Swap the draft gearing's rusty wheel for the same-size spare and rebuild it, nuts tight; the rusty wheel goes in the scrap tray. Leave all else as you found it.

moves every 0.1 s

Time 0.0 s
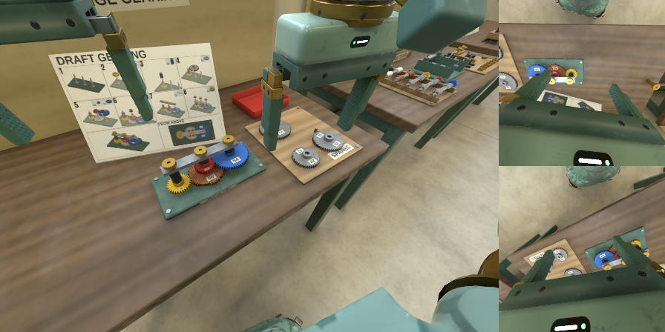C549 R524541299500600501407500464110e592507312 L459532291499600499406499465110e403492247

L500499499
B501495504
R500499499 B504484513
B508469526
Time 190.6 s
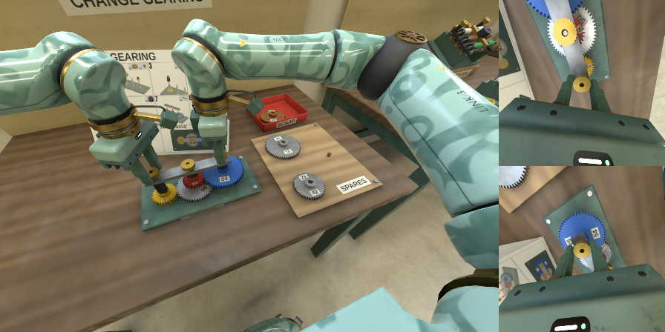C549 R485579327500600501505501400030e557528324 L449581312500600500483500401031e398519260

R498503498499503501500
hold
hold
hold
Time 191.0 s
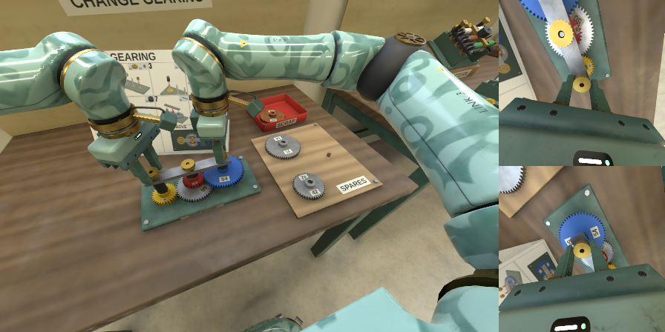C549 R485579327500600501502501400030e557528325 L449581312500600500480500402030e398519260

R499503498499496500513 L500502500500496500513
R499503498499475500500 L500502500500475500500
R499501499500452501500 L500502500500452500500
R500498499500440501500 L501499499500441500500
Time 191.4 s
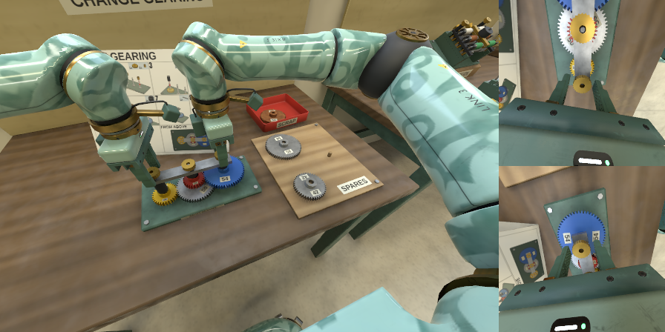C549 R485580326500600500547500411043e558527324 L449581312500600499525499403043e398521260

R501498499500438500500 L500498499500438500500
R500498499500438500500 L500499500500438500500e497512500
R500499500499438500500 L500500500501437500500
R500499500499438500500 L500499499501438500500
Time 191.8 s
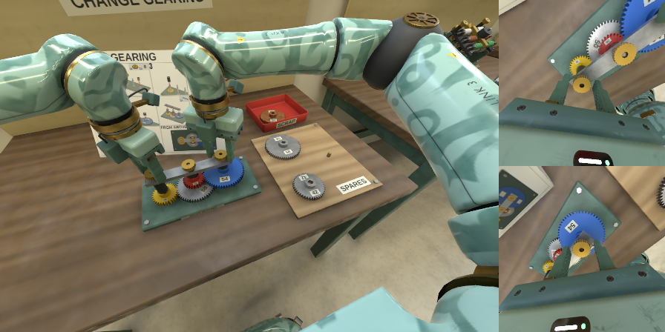C549 R485580327500600500598500481043e557523323 L449582312500600500591500460043e397525261

R500500499500438501500 L500499499500438500500
R500499499500437501500 L500500500500438500500
R500499500500437500500 L501500500500437500500
R500499500500438500500 L500499499500437500500
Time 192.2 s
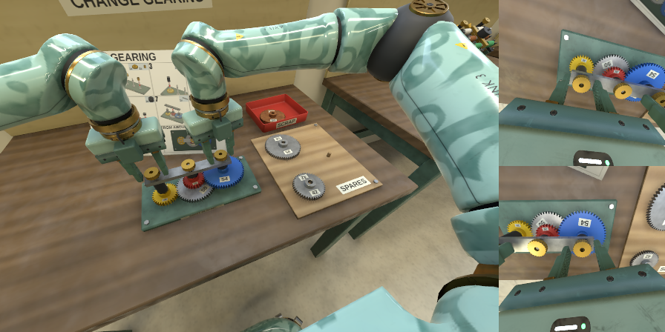C549 R485580327500600500575500566043e557519323 L449581312500600500588500547043e397530262

R500499499500438501500 L500499499500438500500
R501499499499438501500 L500499499500438500500
R500499500500438500500 L500500499500438500500
R500499499500438500500 L500500499500438500500
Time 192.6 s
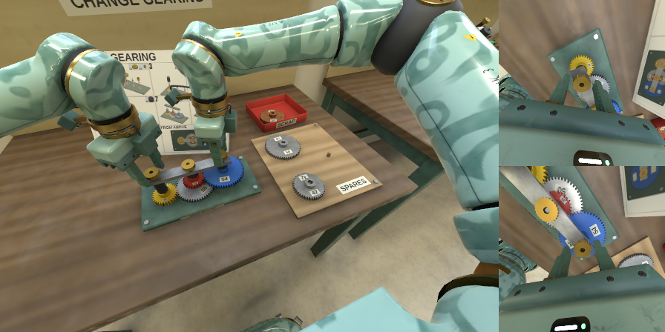C549 R485580327500600500496500600043e557517322 L449581312500600500518500598043e397534262

R500499499500437500500 L500500499500438500500
R501499500500438500500 L500499500500438500500e502517502
R500499500500442500500 L500499500500441500500
R500499499499463500500 L500500499500462500500
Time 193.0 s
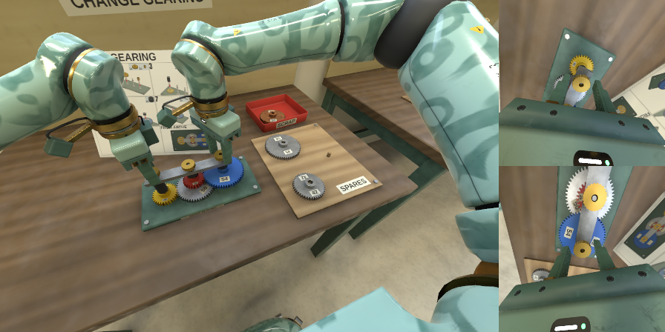C549 R485579327500600500423500564043e556514321 L449581312500600500439500579043e397541263

R500499499499485500500 L501500499500486500500
hold
hold
R500500500501526500482 L500500499500525500482
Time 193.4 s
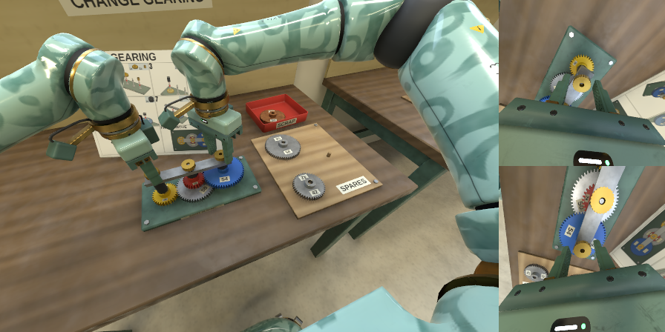C549 R485579327500600500421500561043e556514321 L449581312500600500437500578043e398542263

R500500500501551500500 L500499500500550500500
R501500499500562500500 L500499500500562500500
R501500499500562500500 L500498500500563500500
R501500498500562500500 L500498500501562500500
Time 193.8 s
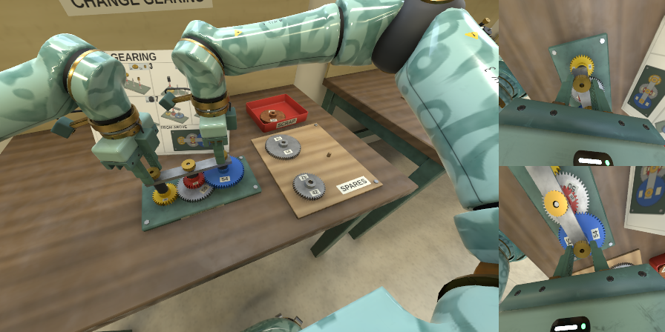C549 R485579327500600500496500600031e557516322 L449581312500600499519501598031e397536262

R501500498500563500500 L500498500501562500500
R501500498500563500500 L500498500501563501500
R501500497500562499500 L500498500501563501500
R501500497500562499500 L500498500501563500500
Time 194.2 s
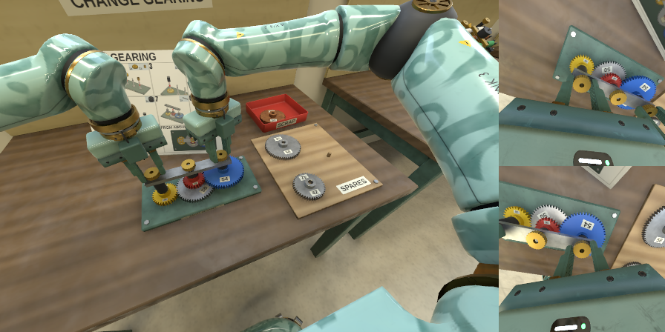C549 R485579327500600501576500565031e557519322 L449581312500600499589500546031e397530262

R501500497499563499500 L500498500500563500500
R501500497499562500500 L500498500501562500500
R500500497500562500500 L500498500501562500500
R500500498500562500500 L500498500501562500500
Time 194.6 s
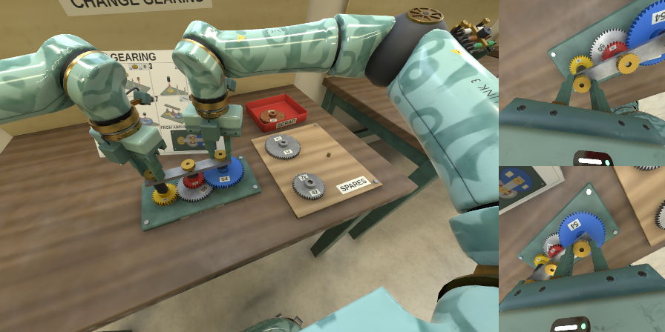C549 R485580327500600501598500481031e558522323 L449582312500600500591500459031e397525261

R500500498500562500500 L500498500500562500500e501492499
R500500498500563500500 L500498500501563500500
R500500498499563500500 L500498500501563500500
R500500498499562500500 L500498500501562500500
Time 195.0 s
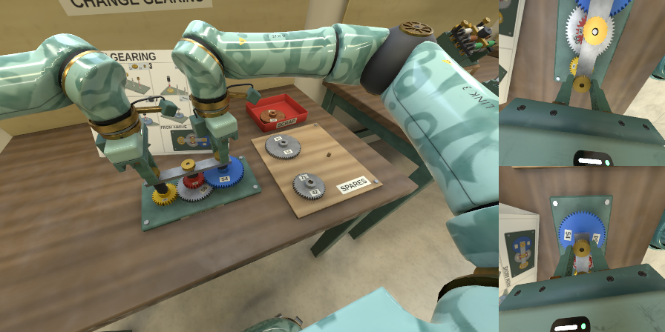C549 R485579327500600501545501411030e558525324 L449581312501600499524499403031e398522260

R500500498500554500513 L500498500501554501512
R500500498499512500500 L500498500501512501500
R501500498499467500500 L500498499500467500500
R501499499500443500500 L500500499500443500500
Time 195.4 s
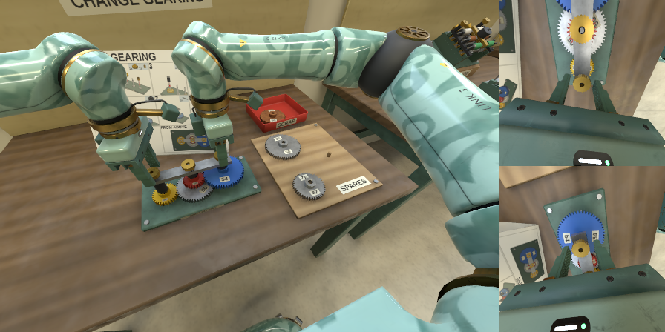C549 R485580326500600500546500411043e558527324 L449581312500600500525500403043e398521260

R500499500500438500500 L500500500500438500500
R500499500500438500500 L501500499500437500500
R500499500500437501500 L500500499500437499500
R500499499500437501500 L500499499500438500500
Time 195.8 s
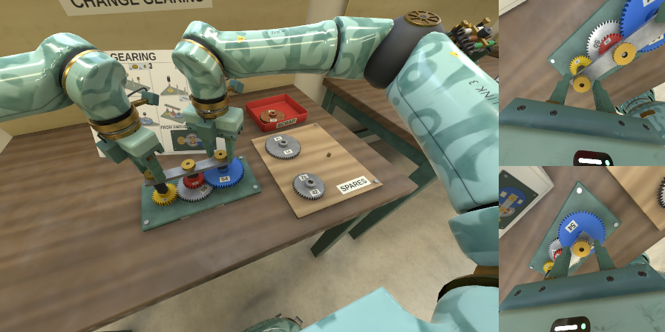C549 R485580327499600500598501481043e557522323 L449581312500600500591500459043e397524261

R500499499500437500500 L500499499500437500500e498512501
R500499499500438500500 L500499500500438500500
R500500500500438500500 L500500499500438500500
R500499499500438500500 L500500499500437500500
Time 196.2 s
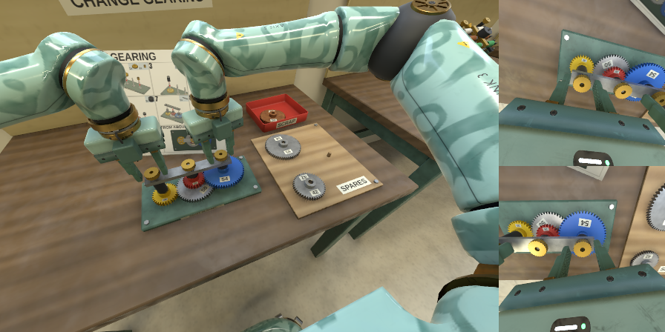C549 R485580327500600500576500565043e557519323 L449581312500600500589500546043e397529261

R501499499500438500500 L501500499500438500500
R500499499499437500500 L500500499500438500500
R500500500499438500500 L500500500500438500500
R500499500500438501500 L500500499500437500500
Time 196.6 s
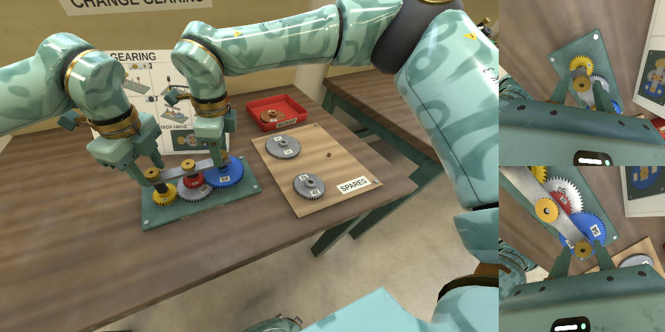C549 R485580326500600500496500600043e557516322 L449581312500600500519500598043e397534262

R500499500500437501500 L500499499500437500500e501517502
R501499499500437500500 L501499499500438500500
R500500499500442500500 L500500500500442500500
R500499499500463500500 L500500500500462500500
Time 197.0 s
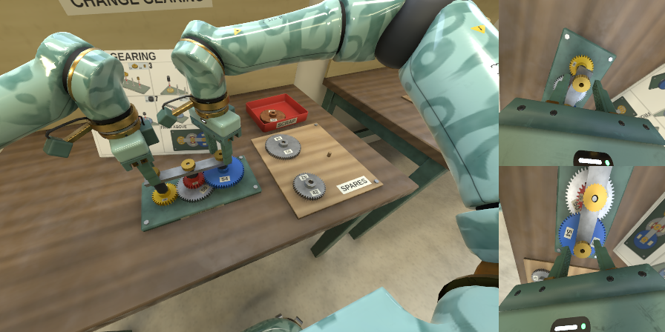C549 R485579326500600500423500563043e557514321 L449581312500600500439500579043e397540263

R501499499500486500500
hold
hold
R500500500500525500482 L500499499500525500483
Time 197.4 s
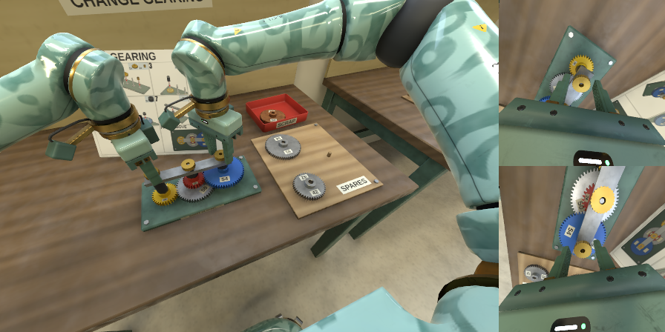C549 R485579326500600500421500561043e557514321 L449581312500600500437500578043e397541263

R500500500500550500500 L500499499500550500500
R500499500500562500500 L500499499500562500500
R501499498500562500500 L501499499500562500500
R501499498500563500500 L501499499500563500500
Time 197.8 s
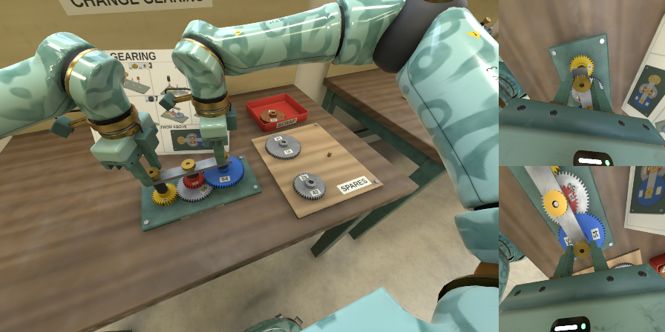C549 R485579327500600500496500600030e557516321 L449581312500600500519500598031e397535262

R501499498500562500500 L500499500500562500500
R501499498500563499500 L500499500500563500500
R501499497500563499500 L500499500501562500500
R501499497500563500500 L500499499501563500495
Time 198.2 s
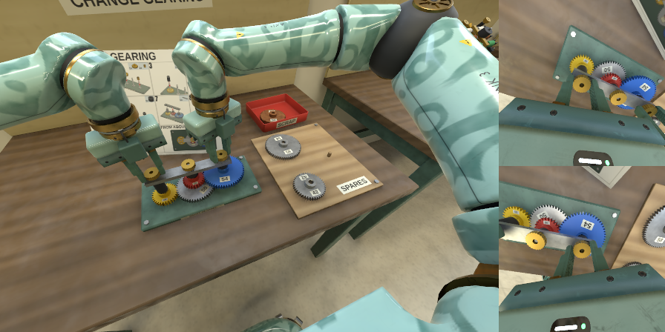C549 R485579327500600501577500564030e557518322 L449581312500600499589500546031e397530261

R501499497500562500500 L500499499501562500500
R501499497499562499500 L500499499501562500500
R500499497499562499500 L500499500501562500500
R500499497500563500500 L500499500500563500500
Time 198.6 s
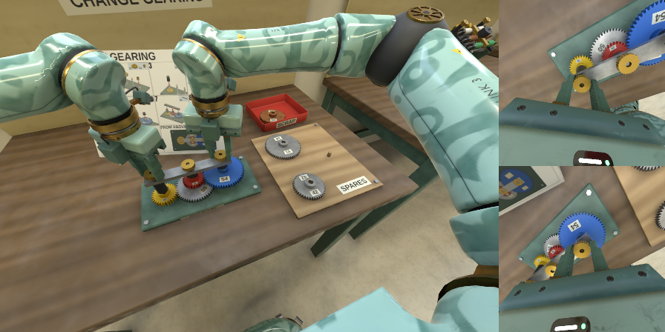C549 R485579327500600501598500480030e557521323 L449581312500600499591500459030e397525261

R500499497500562500500 L500499500501562500500
R500499497499562500500 L500499500501563500500
R500499497499562500500 L500499500501562500500
R499499497499562500500 L500499500501562500500
